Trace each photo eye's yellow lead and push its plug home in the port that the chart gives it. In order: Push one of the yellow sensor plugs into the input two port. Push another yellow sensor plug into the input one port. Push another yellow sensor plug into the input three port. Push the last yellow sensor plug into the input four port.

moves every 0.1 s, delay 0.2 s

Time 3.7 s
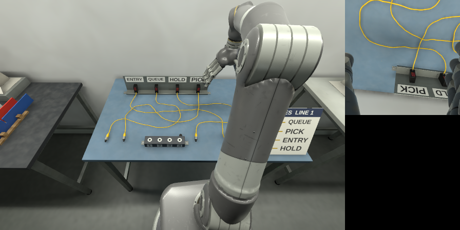C550 R565615407500600500401500490152t500408676i530590678m500590678r470590678e545533311

hold
R500498500
R500492500e500492500
R500484500e500483500
R500478500e500478500
R500474499e500478499
R500475500e500479499
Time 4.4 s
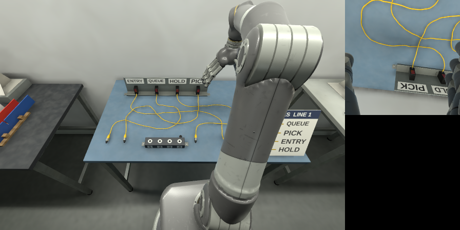C550 R565615407500600500401500490152t500408676i530590678m500590678r470590678e545533311

R500477500e500480500
R500480500e500480500
R500480500e500480500
R500481500e500480500
R500481500e500480500
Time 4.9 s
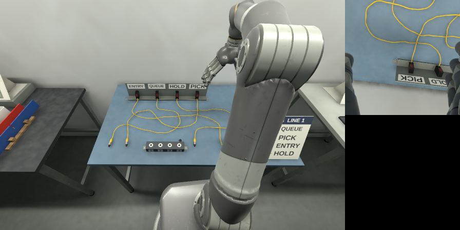C550 R565613407500600500401500490152t500408676i530590678m500590678r470590678e545534311

R500482500e500480500
R500486500e500480501
hold
hold
R500500500
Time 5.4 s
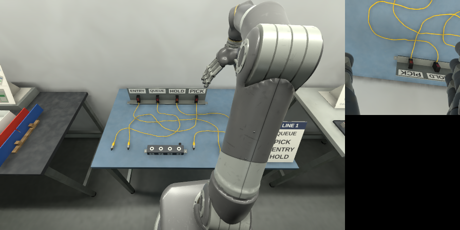C550 R565616407500600500401500490152t500408676i530590678m500590678r470590678e545533311

hold
hold
hold
B495500500
B487500501
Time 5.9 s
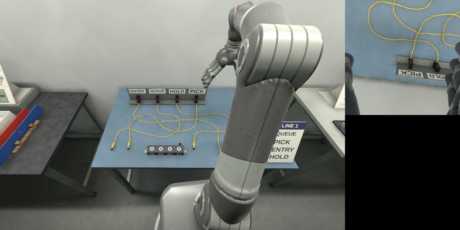C550 R565615407500600500401500490152t500408676i530590678m500590678r470590678e545533311

B476500502
B466500504
B458500505
B450500505
B443500505
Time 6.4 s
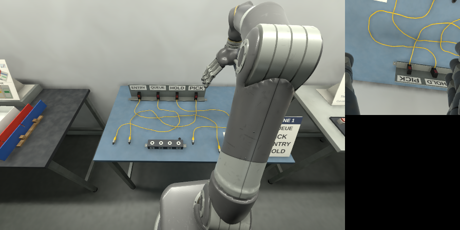C550 R565615407500600500401500490152t500408676i530590678m500590678r470590678e545533311

B439500506
B435499507
B433499507
B434500505
B435500505
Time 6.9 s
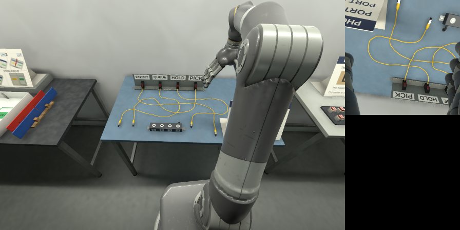C550 R565615407500600500401500490152t500408676i530590678m500590678r470590678e544533315

B438500506
B443500506
B450500505
B457500505
B466500504
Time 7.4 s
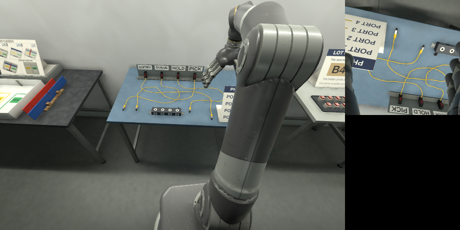C550 R565615407500600500401500490152t500408676i530590678m500590678r470590678e544533314

B475500503
B485500501
B494500501
B499500507
B500500518
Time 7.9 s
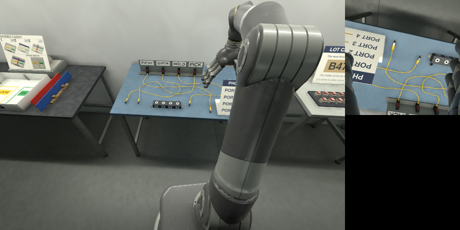C550 R565615407500600500401500490152t500408676i530590678m500590678r470590678e544533311

B499500530
R498499499 B499500541
B498500551
B497500559
R499500500 B497500566
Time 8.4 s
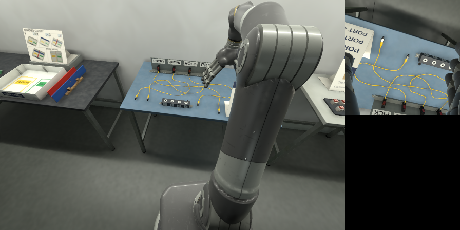C550 R565615407500600500401500490152t500408676i530590678m500590678r470590678e544533311

B497500572
B496499575
B496499577
B497499577
B497499575
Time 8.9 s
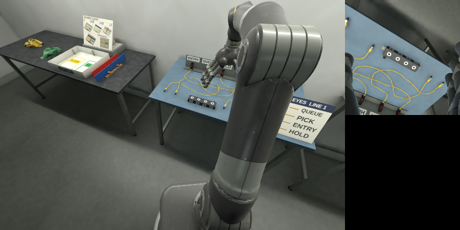C550 R565615407500600500401500490152t500408676i530590678m500590678r470590678e546533311

B496499571
B497500566
B497500559
B498500550
B498500540
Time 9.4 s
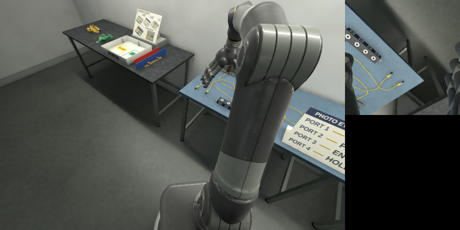C550 R565615407500600500401500490152t500408676i530590678m500590678r470590678e546533311

B499500530
R502500499 B499500519
hold
R502500500 B507500494
B519499480
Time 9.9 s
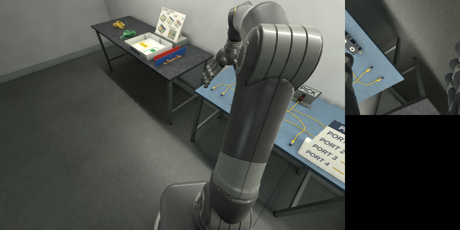C550 R565615407500600500401500490152t500408676i530590678m500590678r470590678e545533311

B532499466
R501502503 B543498457
B552497447
R502500501 B558497441
B561497439
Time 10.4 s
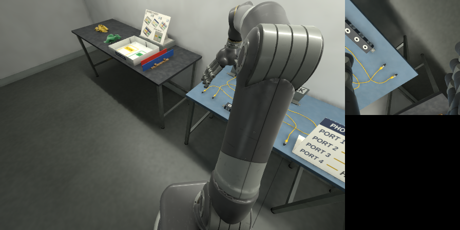C550 R566615407500600500401500490152t500408676i530590678m500590678r470590678e544533308

B561496438
B557497440
B550497449
B541498458
B530499471
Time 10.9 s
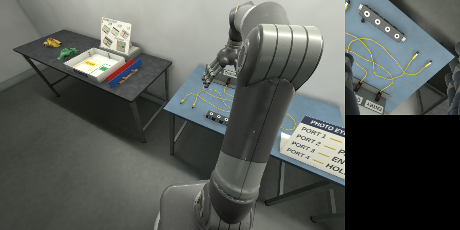C550 R566615406500600500400500490152t500408676i530590678m500590678r470590678e544533308

R499499498 B516499484
R498499498
R498498497
hold
hold
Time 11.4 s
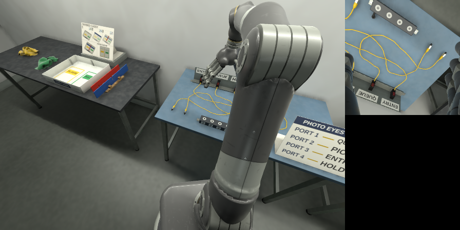C550 R565615407500600500401500490152t500408676i530590678m500590678r470590678e545533311

B500500500
Ri500505498r500505498
Ri500516492r500516492
Ri500522488r500522488
Ri500523486r500523486
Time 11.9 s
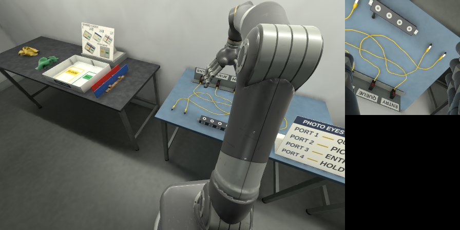C550 R565615407500600500401500490152t500408676i530600674m500590678r470600674e545533311

Ri500516489r500516489
Ri500513490r500513490
Ri500509493r500509493
hold
R500501500t500503500m500497500
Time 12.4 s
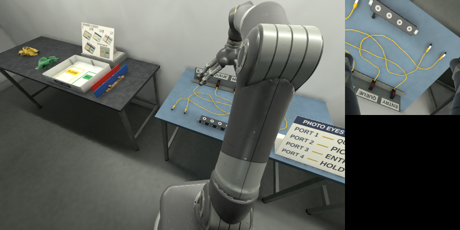C550 R565615407500600500401500490152t500407676i530624657m500590678r470624657e545533311

R502512498501502500500t500512500m500489500
R504526495502505500500m500488500
R506538492504509499500t500510499m500489499
R508547490505512499500t500508499m500490499
R508551489506513499500t500507500m500489500
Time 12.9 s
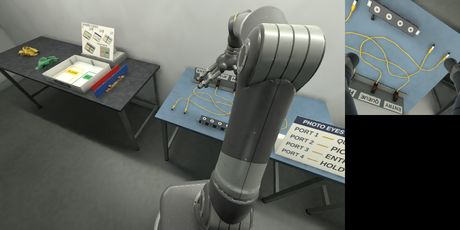C550 R567626405501600503400501498135t500419676i530625657m500577678r470625657e545532309

R508552489506514499500t500507500m500488500
R507552489507515499500t500507500m500488500
R507552489507515499500t500507500m500488500
R508552489507514499500t500508500m500488500
R508551490506513499500t500508499m500488500
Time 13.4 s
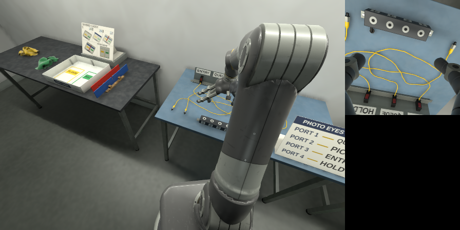C550 R572657399505599514404501528104t500430676i530625657m500558678r470625657e545533310

R507542492505510499500t500509499m500488496
R505530494503506499500t500509500m500488491
R502516496t500510500m500487484
R500505498501501500500t500510500m500488486
R500501499t500510500m500489491
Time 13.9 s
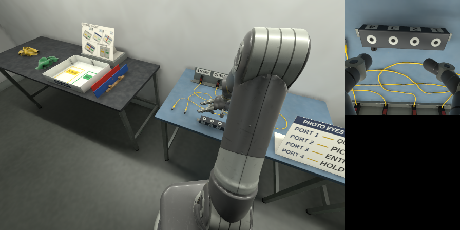C550 R575674396508598518408500540075t500441676i530625657m500539669r470625657e546536316

Rt500511494m500490497
Rt500512489m500494499
Rt500512485m500495500
Rt500513487m500497500
Rt500510492
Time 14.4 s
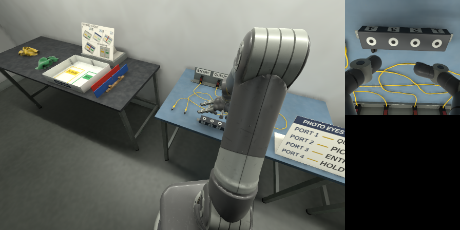C550 R575674395508598519409500541044t500459666i530625657m500526660r470625657e546536316

Rt500508496
Rt500506499m500499500
Rt500505500
Ri500499500r500499500
R494500505499499500500t500506499i500497502m500493497r500497502
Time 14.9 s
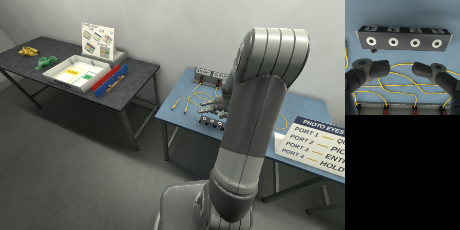C550 R575674395508598519409500541029t500471657i530625657m500524660r470625657e546536316

R485500513498498501500t500501500i500499500m500497499r500499500
R475501522497498503500t500504498i500496504m500492496r500496504
R467503530495497505500t500500501i500502499m500504502r500502499
R464505533494496505500
R463507534493496506500t500499501i500502498
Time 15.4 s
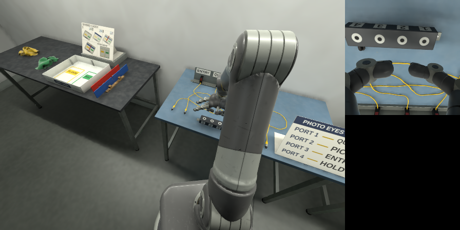C550 R564675404504599514407498538019t500475657i530622659m500518657r470622659e544540323

R462509534493495507500r500501499e494528532
R463511534493495507500e494531533
R464514533493495506500i500503497
R465517532494495506500
R465522531495496506500
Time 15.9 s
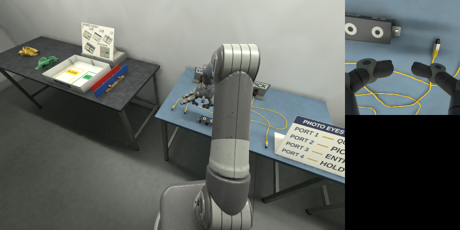C550 R544680422492600500405492530025t500475658i530622660m500523660r470623658e541557341

R466525529495497505500r500502498
R472524522497498504500
R481521514
R491513506501500501500
hold
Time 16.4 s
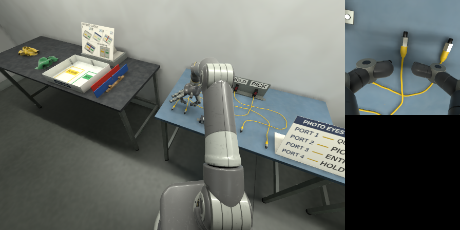C550 R527692435485598491404488526025t500475658i530622659m500523660r470623659e538578354

hold
R500499500
hold
hold
hold
hold
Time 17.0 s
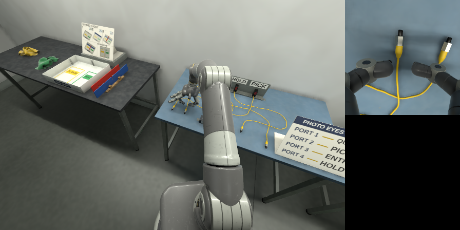C550 R526694436484598491404487526025t500475658i530622659m500523660r470623659e537579355

R499509497500501500500
R498519493500502500500
R497524493500503500500
R498523496500503500500
R499519497
R500513499
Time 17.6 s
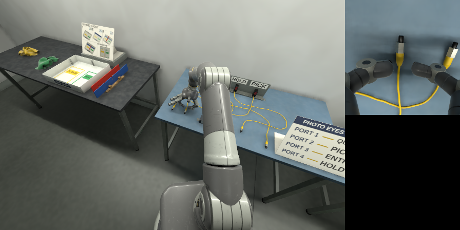C550 R525702434484598492405487529025t500475658i530622659m500523660r470623659e537582356

R500507500
R500505500
hold
Rt500499501
hold
